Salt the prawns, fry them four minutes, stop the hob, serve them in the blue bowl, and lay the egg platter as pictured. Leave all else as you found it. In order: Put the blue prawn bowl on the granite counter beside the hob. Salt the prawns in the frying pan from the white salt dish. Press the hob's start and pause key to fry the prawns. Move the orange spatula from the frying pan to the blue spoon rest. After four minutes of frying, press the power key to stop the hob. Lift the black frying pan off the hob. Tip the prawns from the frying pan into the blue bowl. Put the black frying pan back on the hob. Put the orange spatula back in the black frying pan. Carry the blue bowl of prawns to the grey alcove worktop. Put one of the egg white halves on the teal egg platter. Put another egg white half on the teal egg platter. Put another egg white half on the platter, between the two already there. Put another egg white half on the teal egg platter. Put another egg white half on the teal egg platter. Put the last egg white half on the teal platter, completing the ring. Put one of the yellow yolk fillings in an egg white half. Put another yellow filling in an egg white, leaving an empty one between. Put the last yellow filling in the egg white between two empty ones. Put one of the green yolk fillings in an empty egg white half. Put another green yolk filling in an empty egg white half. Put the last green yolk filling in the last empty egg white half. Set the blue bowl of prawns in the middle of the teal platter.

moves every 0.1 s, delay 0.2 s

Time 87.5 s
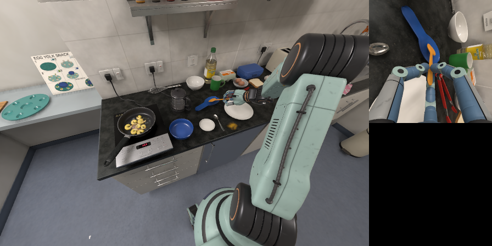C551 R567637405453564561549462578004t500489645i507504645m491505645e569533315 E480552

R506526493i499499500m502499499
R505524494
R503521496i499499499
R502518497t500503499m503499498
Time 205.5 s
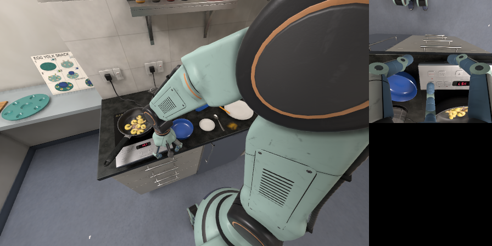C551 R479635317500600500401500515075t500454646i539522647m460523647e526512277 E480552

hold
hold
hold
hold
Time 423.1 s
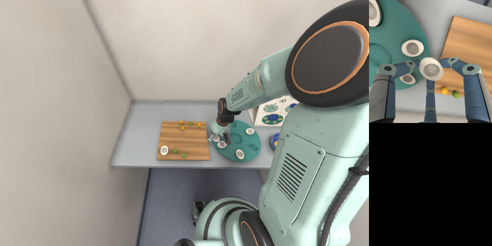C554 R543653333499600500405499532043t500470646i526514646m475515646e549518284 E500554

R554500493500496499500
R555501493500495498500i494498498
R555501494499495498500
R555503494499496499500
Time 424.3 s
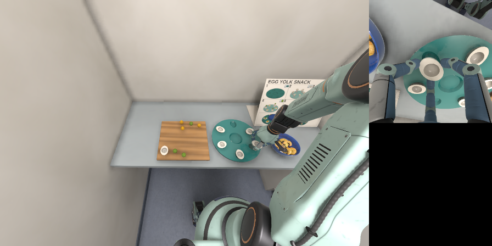C554 R601659326499600500402499518043t500470646i526514646m475515646e575523286 E500554

hold
hold
hold
R499508500m504497499
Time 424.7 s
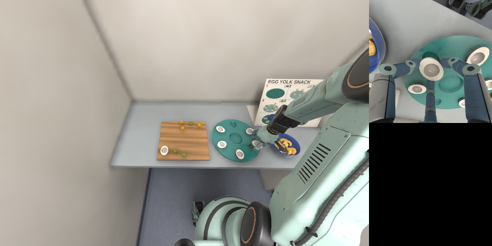C554 R601659326500600500402500518043t500470646i526514646m475515646e575523286 E500554

R499516500500499500500
R500518500
R500514500t500503499i496498499m504498499
R500509500t500501500i499499500m502500500
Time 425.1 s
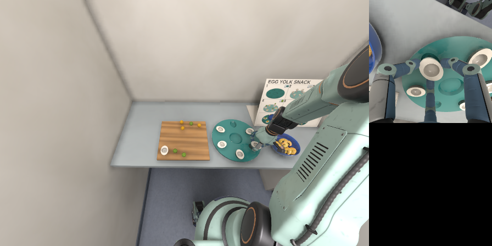C554 R601662326500600500402500517043t500470646i526514646m474514646e576525289 E500554

Rt500499500i501500500m499501500
Rt500497500i503501500m497502500
Rt500495500i504502500m496502500
hold
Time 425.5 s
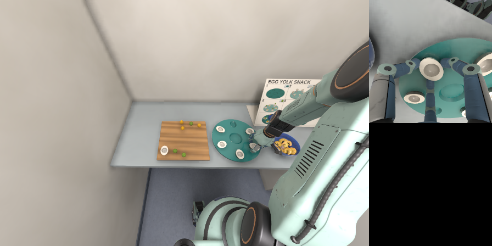C554 R601666326500600500401500517044t500470646i526515646m474515647e578528291 E500554

Ri503502500m497502500
Rt500498500
Rm498501500
Rt500499501m499501500
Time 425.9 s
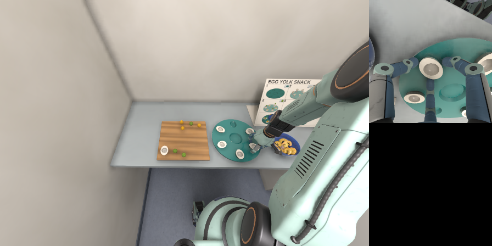C554 R601666326500600500401500517053t500465646i530517646m470517647e578527291 E500554

Ri501501501
hold
hold
hold
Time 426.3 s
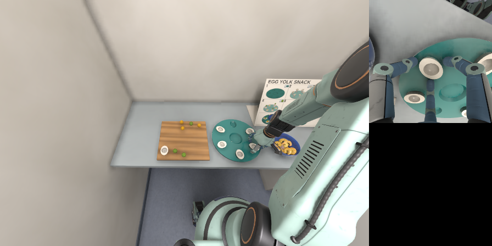C554 R601666326500600500401500517057t500464647i531518646m468518647e578527291 E500554

R499483500
R495468500t500496500i502502500m497502500
R479471498500501500500
R462482498500503500500
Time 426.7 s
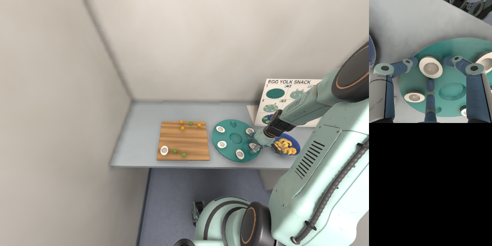C554 R601664326500600500401500517057t500464647i532518647m468518647e576526289 E500554

R453491498500504501500
R449497498500504501500
R449500498499504501500
R448500498499504501500
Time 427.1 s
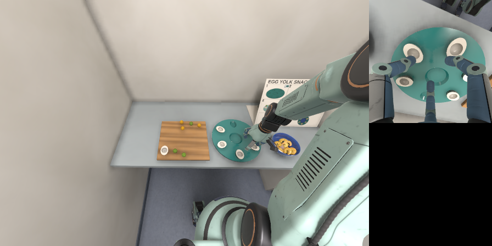C554 R587654325501600501402500521064t500460647i534520647m466520647e567519282 E500554

R449500497500503501500
R447500497500503501500
R448500498500504501500
R447500498500504501500
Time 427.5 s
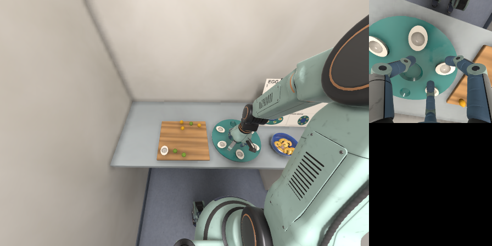C554 R567654324501600500403501526064t500460647i534520647m466520647e556516281 E500554

R449500498500504502500
R448500497500504502500
R448500497500504501500
R448500498500504501500
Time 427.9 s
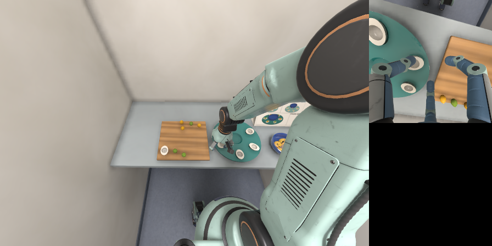C554 R542654323501600500405501532064t500460647i534520647m466520647e547516280 E500554

R448500498500503501500
R448500497500503501500
R447500497500504502500
R447500497499504502500
